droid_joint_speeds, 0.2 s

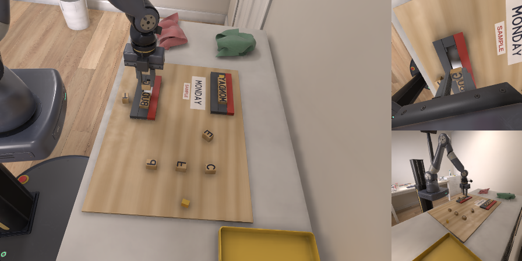R joints -21 38 105 1 36 -58, 412 138 68, 0 1 -100, 98 -19 0, 27. Torso joints 521. Camera 414 -495 647, 17 59 -79, 98 -15 10

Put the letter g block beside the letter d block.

[0.01, 0.05, 0.00, 0.00, -0.04, -0.05, 0.83, 0.000]
